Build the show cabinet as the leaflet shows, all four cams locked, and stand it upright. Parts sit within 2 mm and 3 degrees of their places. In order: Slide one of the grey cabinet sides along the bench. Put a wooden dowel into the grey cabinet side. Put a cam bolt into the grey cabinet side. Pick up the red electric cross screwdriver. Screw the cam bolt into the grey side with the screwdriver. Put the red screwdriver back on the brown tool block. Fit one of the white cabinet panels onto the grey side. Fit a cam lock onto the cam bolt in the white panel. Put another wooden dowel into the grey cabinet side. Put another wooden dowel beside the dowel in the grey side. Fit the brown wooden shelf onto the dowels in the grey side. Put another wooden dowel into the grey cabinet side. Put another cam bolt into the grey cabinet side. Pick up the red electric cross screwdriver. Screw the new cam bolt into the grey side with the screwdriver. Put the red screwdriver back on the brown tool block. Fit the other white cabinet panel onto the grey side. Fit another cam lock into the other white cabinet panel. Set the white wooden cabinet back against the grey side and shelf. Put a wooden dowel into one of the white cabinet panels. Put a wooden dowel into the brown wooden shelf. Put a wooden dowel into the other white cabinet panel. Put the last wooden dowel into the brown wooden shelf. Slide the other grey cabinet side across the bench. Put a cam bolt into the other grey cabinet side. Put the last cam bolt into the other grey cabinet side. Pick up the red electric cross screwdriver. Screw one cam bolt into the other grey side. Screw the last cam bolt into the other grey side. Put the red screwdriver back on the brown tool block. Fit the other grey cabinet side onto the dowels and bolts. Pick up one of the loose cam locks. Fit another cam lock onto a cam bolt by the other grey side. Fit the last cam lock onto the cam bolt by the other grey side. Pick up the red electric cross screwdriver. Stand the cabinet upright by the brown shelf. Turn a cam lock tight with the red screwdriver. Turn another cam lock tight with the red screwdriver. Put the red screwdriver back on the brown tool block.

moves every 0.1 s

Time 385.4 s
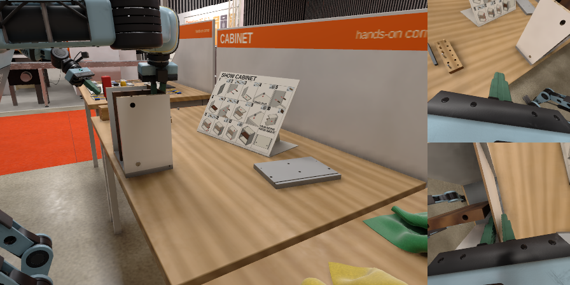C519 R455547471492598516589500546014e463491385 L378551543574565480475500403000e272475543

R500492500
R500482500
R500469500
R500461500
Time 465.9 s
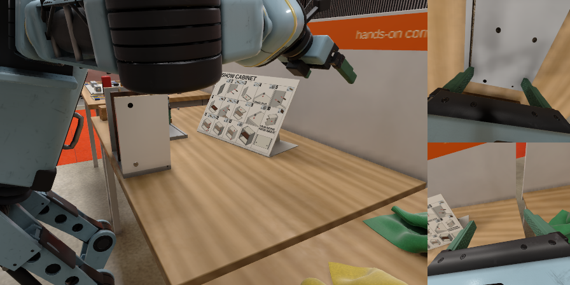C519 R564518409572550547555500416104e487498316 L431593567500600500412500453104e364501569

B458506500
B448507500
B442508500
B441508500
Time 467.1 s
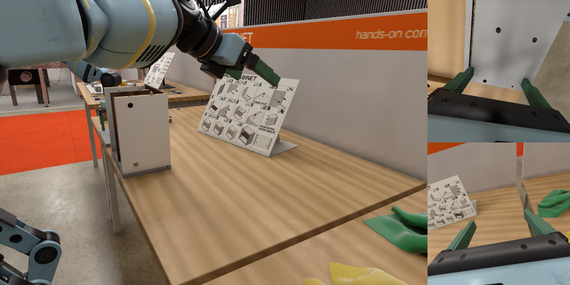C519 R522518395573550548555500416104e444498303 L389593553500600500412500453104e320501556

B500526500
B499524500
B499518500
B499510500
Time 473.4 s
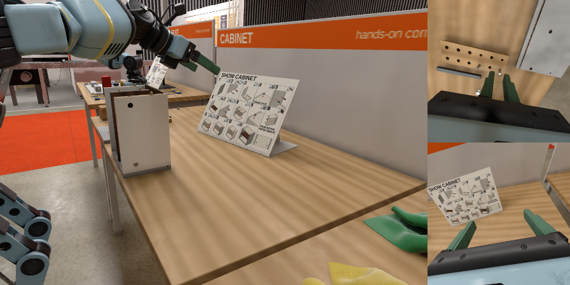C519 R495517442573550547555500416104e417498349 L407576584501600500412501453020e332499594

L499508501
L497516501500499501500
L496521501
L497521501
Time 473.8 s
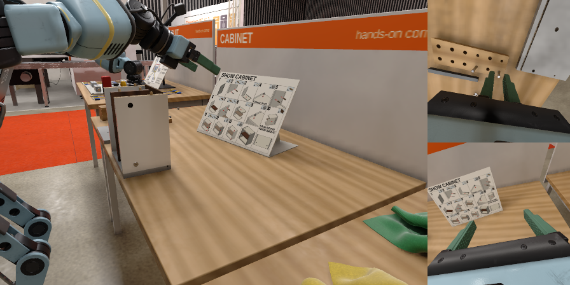C519 R495517442573550547555500416104e417498349 L406583585500600500412500452020e333502594

L498519501e503506498
L499514500
L500507500
hold
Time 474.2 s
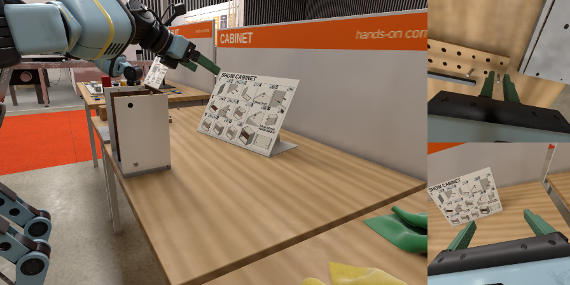C519 R495517442573550547555500416104e417498349 L405588585501600500412500452020e334504594

hold
L500500500
hold
L500502500500501501500
L500503500
hold
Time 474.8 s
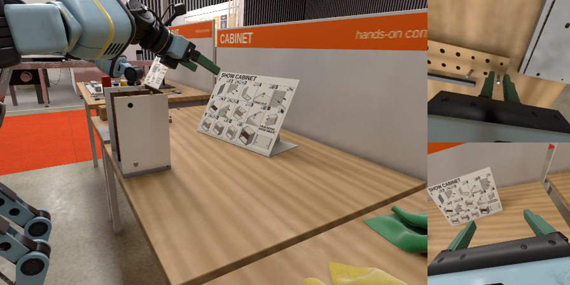C519 R495517442573550547555500416104e417498349 L405589585500600500412499453020e334504593

hold
hold
L500500500500500500480
hold
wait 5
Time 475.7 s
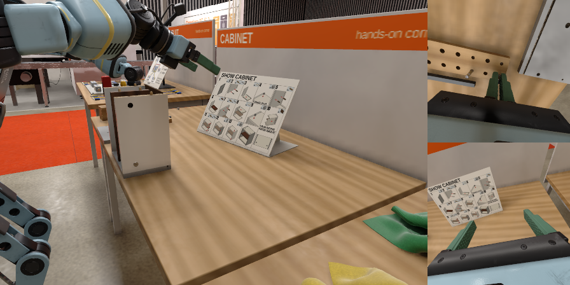C519 R495517442573550547555500416104e417498349 L405589585500600500412499453006e334504593

hold
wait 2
L500495500
L499489500
L498480499500498500500
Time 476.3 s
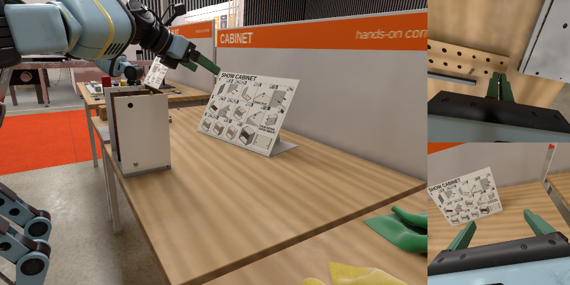C519 R495517442573550547555500416104e417498349 L405587585500600500412500453005e334503594

L494474495500495500500
L483474488500487500500
L471481479500479501500e478486510
L461492472500471501500e474491510
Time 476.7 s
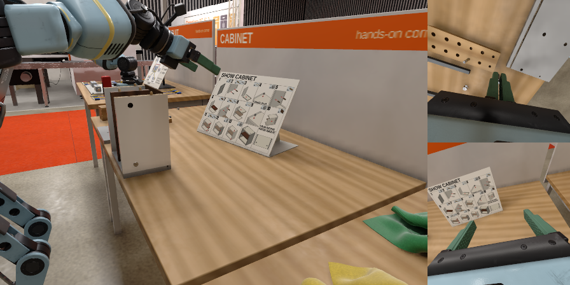C519 R495517442573550547555500416104e417498349 L400578581500600500419500441005e327498597

L455501468500467501500e472499509
L454510468499467500500e474504507
L457517471499470500500e476507506
L468515478499478500500e485506503
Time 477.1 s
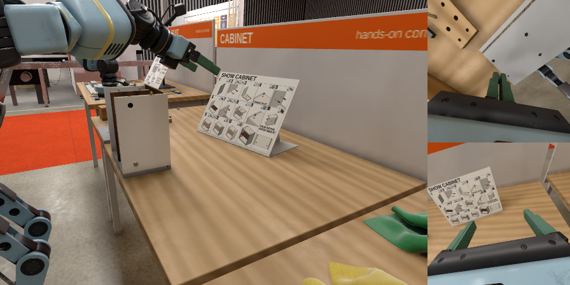C519 R494517442573550547555500416104e417498349 L380580566500600500459500409005e315499600

L480510486499486500500e490504502
L491505494e496505500
L497502498500498501500e499503500
Le501500500
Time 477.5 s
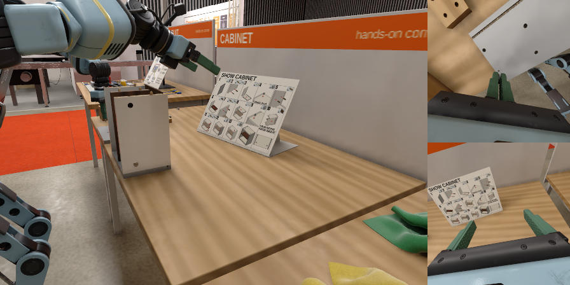C519 R495517442573550547555500416104e417498349 L374583562500600499470499404005e313500600

hold
hold
hold
hold
L500505500
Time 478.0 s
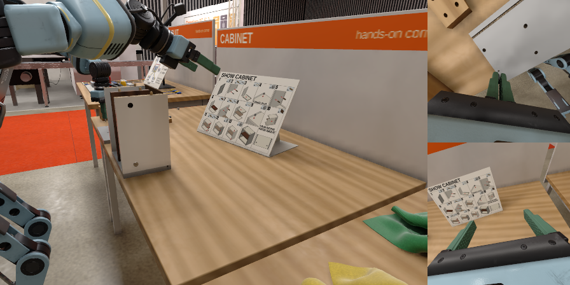C519 R495517442573550547555500416104e417498349 L374582562499600499471499404005e313500600

L499509500
L499510500499500499500
L500509500
L499506500
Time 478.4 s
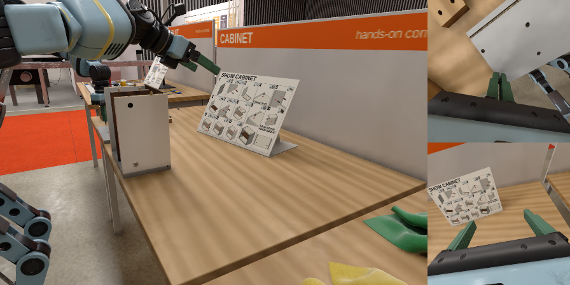C519 R495517442573550547555500416104e417498349 L374586562500600499471499404005e313502600

hold
hold
L500504500501501500500
L500508500501506500500
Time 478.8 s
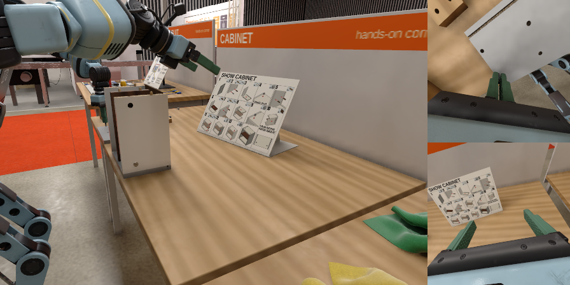C519 R495517442573550547555500416104e417498349 L374588562500600499469499405005e313502600

L500507499500523500500
L500503499500540500500e505496499
L499503499500548500500
L499503499500550500500
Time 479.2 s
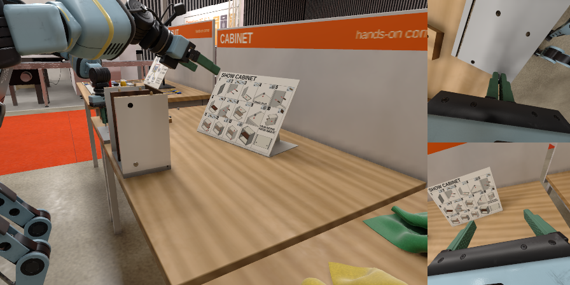C519 R494517442573550547555500416104e417498349 L374588562500600499422499437005e314501600

L499503499500550500500
L499503500500547500500e505495499
L499503500500530500500
hold
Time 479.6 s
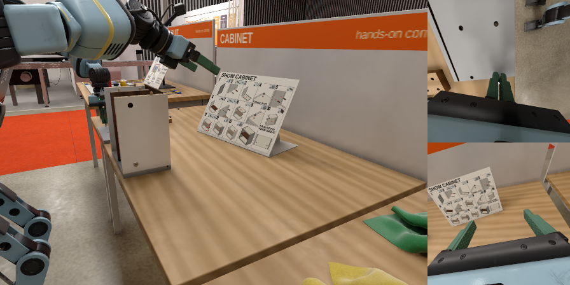C519 R494517442573550547555500416104e417498349 L373589561499600499401499485005e315500600

L500502501500502500500
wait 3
L500501500
hold
hold
L500500501500500500517
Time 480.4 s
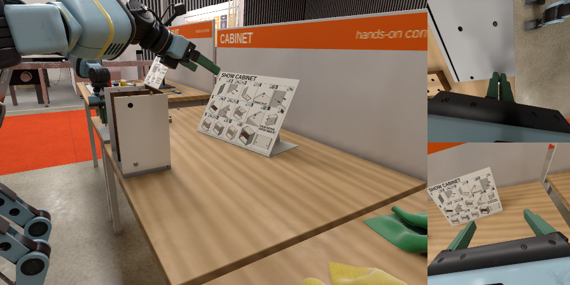C519 R495517442573550547555500416104e417498349 L373589561499600499401499486005e315500600

hold
hold
hold
L500495499
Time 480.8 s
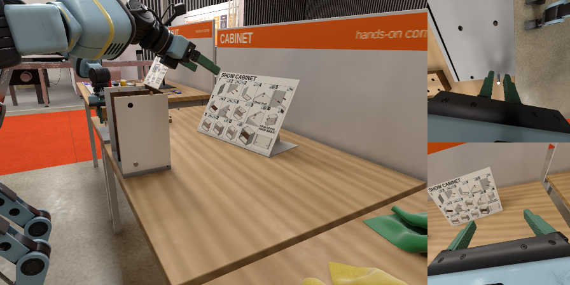C519 R495517442573550547555500416104e417498349 L373589562499600499401499486022e315500600

L500486500
L500479500
L500477500
L500482500
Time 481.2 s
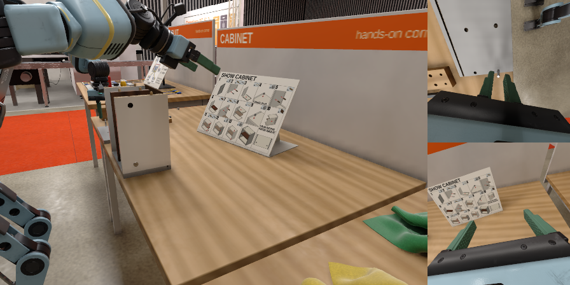C519 R495517442573550547555500416104e417498349 L373581562500600499401499486022e313496600

L500492500
hold
hold
L500500500
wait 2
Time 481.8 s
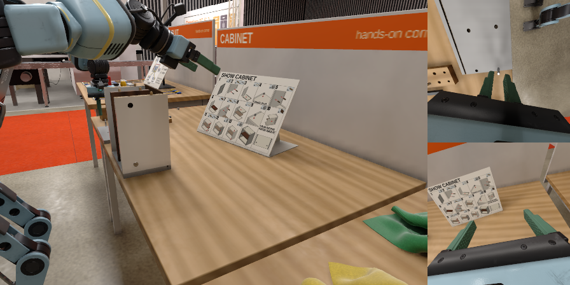C519 R495517442573550547555500416104e417498349 L373579562499600499401499486022e312496601

L504496502500496500503
L509492506500490500500
L517488511500481500495
L523487515500473500500
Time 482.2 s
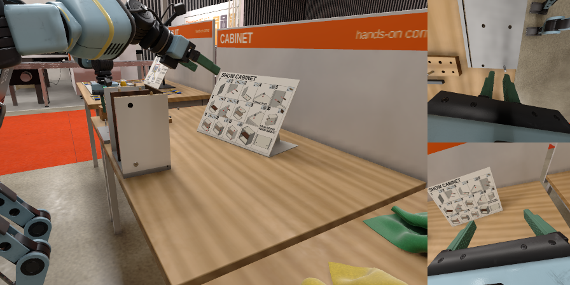C519 R494517442573550547555500416104e417498349 L377576564499600499404499471020e314495600

L527490517500468500500e513494497
L528495519500466500500e516496496
L528498519500466500500e516499496
L528500519500466500500e518502495
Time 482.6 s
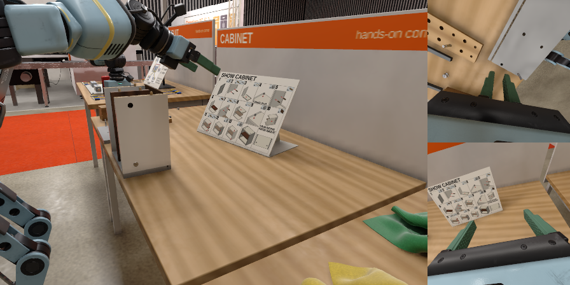C519 R495517442573550547555500416104e418498349 L390573573499600499435499424020e320494599

L529500519501466499500e519501494
L529501519501466500500
L528501519500466500500
L528501519500466500500
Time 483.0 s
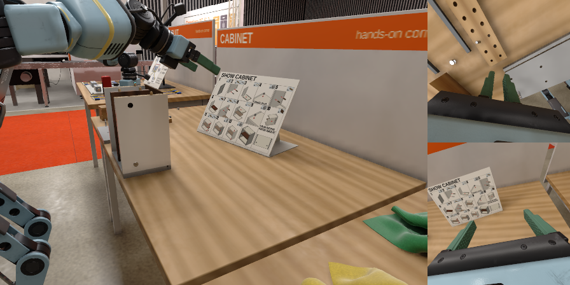C519 R495517442573550547555500416104e417498349 L403573582500600499480499402020e329495596

L528502519501466499500
L528505519501466499500e522504489
L527510518500467500500e525506486
L525513517500470500500
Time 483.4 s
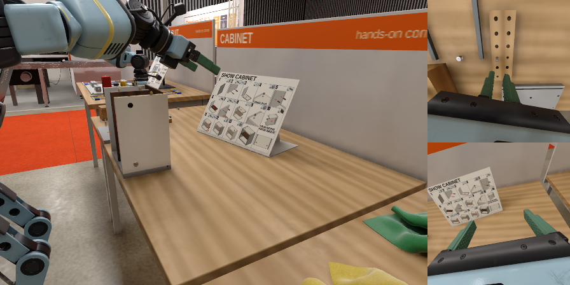C519 R495517442573550547555500416104e417498349 L414576590500600500530500405020e339497591

L519513513501478500500
L512511508501486500500
L506505504500493499500
hold
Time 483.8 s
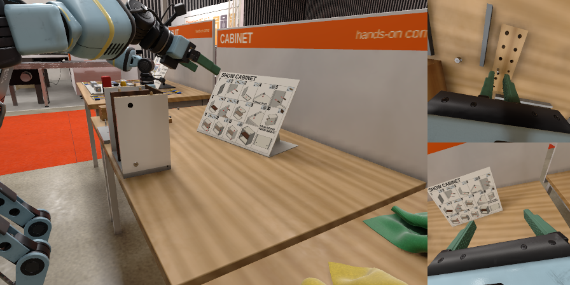C519 R495517442573550547555500416104e417498349 L419580593500600500547500412020e345501587

L500500500
hold
hold
hold
L500509501
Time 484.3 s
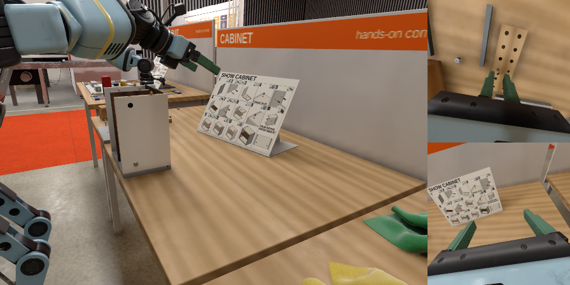C519 R495517442573550547555500416104e417498349 L419580593500600500547500412020e345501587

L500518501
L500521500
L501517500
L500510500
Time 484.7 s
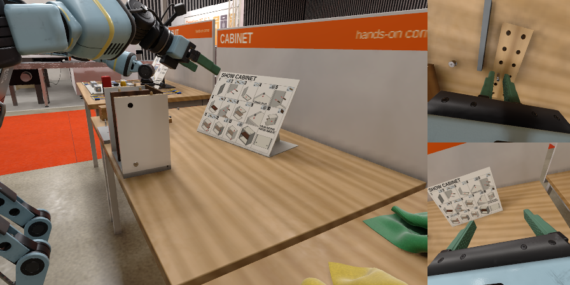C519 R495517442573550547555500416104e417498349 L419587593500600500547500412020e347506586

hold
hold
hold
L500502500
L500503500501499500500
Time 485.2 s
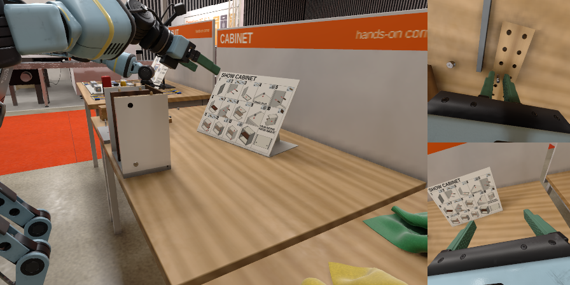C519 R495517442573550547555500416104e417498349 L419589593500600500547500412020e347506586

hold
L500501500
hold
hold
L500500500500500500480
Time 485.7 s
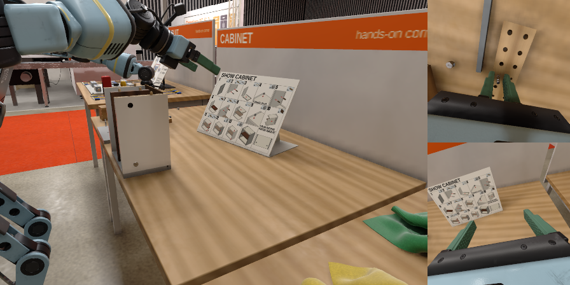C519 R495517442573550547555500416104e417498349 L419589593500600501548501412020e347507585

hold
hold
hold
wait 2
L500496500
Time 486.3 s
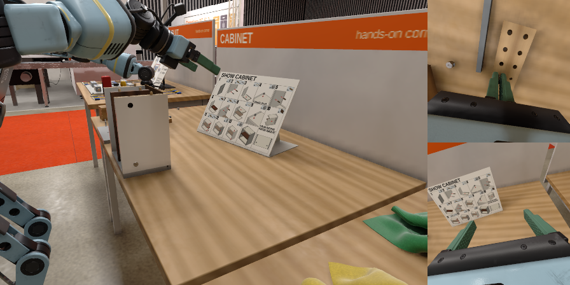C519 R495517442573550547555500416104e417498349 L419589593500600501548501412005e347507585

L500490500
L500482499e498487504
L499476496e497483505
L496476487
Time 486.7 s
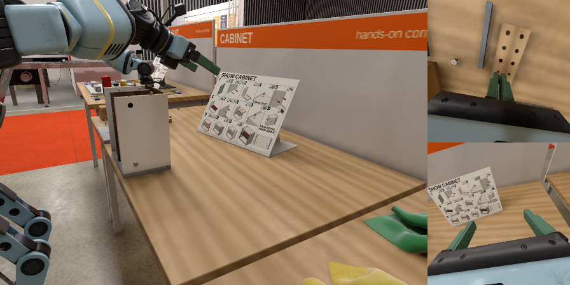C519 R495517442573550547555500416104e418498349 L419582592500600501548501412005e345502587

L493479476
L489485463
L486489453
L485494449e497490502
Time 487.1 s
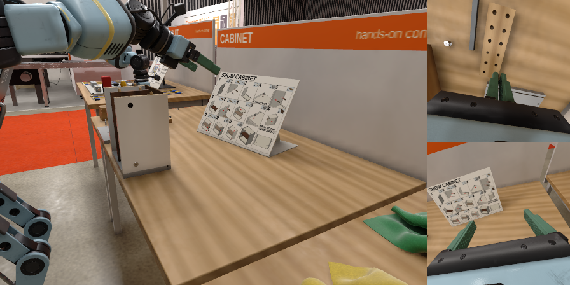C519 R495517442573550547555500416104e417498349 L415575577500600501548501412005e342497590

L485496449e502491499
L485499448
L485501448
L485504448
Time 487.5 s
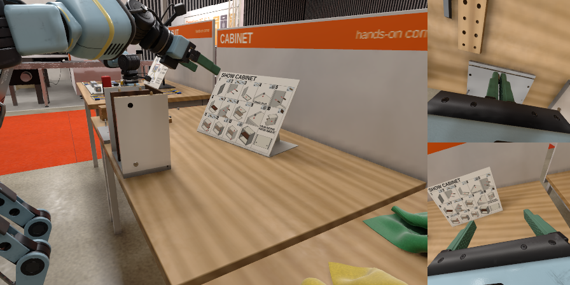C519 R495517442573550547555500416104e417498349 L408574555500600501548501412005e343494589

L485507449
L485511449e519502486
L486513450
L487513453
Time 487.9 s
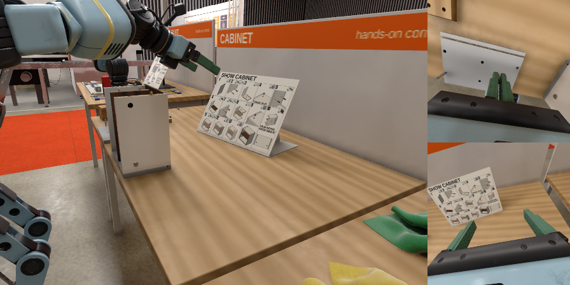C519 R495517442573550547555500416104e418498349 L403578536500600501548501412005e351495583

L488513457500500500500
L491510468
L494507480
L497503491
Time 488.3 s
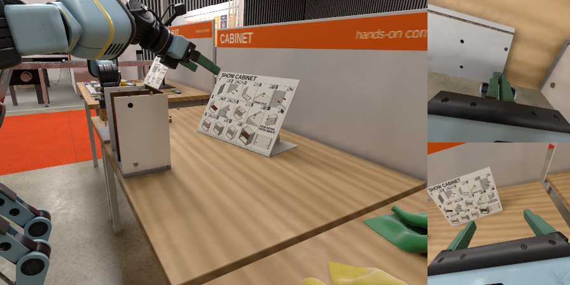C519 R495517442573550547555500416104e418498349 L399582520500600501548501412005e357499578

L499501497
hold
hold
hold
L500504500
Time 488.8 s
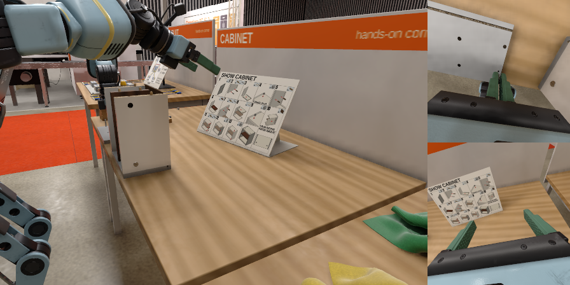C519 R495517442573550547555500416104e417498349 L398583518500600501548501412005e358499577

L499508500
L499510499
L499508499
L499505499
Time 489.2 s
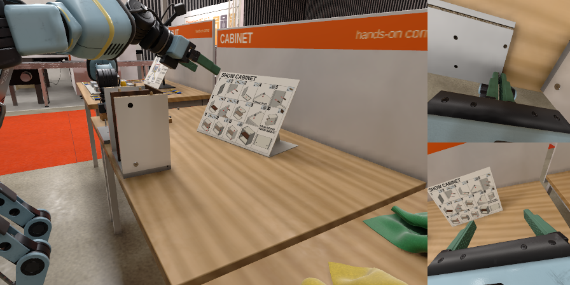C519 R495517442573550547555500416104e417498349 L398587518500600501548501412005e358502577

L500502500
hold
hold
L500504500499500500500
L500507500499503500500
